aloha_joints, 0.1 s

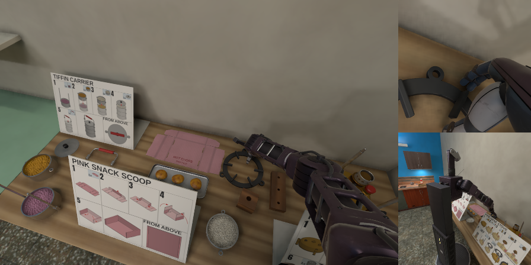R joints 48 29 -82 45 35 -50 91, 545 -288 22, -10 10 -99, 66 -74 -14, 58, tips 12 4 105, 20 75 106, 6 75 105, -8 33 55, -18 33 50. Torso joints 867. Base. Camera 127 -9 761, 62 -5 -78, -8 -100 0
[0.833, 0.505, -1.439, 0.793, 0.612, -0.868, 1.581, 0.72, 0.012, 0.004, 0.105, 0.020, 0.075, 0.106, 0.006, 0.075, 0.105, -0.008, 0.033, 0.055, -0.018, 0.033, 0.050, 0.867, 0.000, 0.000, 0.000]

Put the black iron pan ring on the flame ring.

[0.825, 0.483, -1.436, 0.746, 0.610, -0.843, 1.573, 0.72, 0.012, 0.004, 0.105, 0.020, 0.075, 0.106, 0.006, 0.075, 0.105, -0.009, 0.033, 0.055, -0.017, 0.033, 0.050, 0.867, 0.000, 0.000, 0.000]
